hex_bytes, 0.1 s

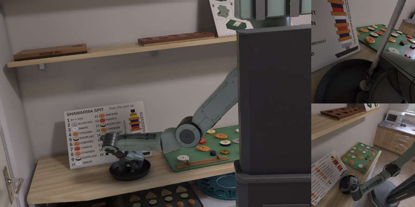R -188 724 1426, -21 93 30, 82 0 57, 11, tips 23 35 129, 24 76 132, 8 54 76, -13 52 68. Base. Camera 1617, -3 28 96, 100 9 0

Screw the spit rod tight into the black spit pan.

8057FD80288A8026D0E4A8008008007FD8117FD800800800800800800800800800
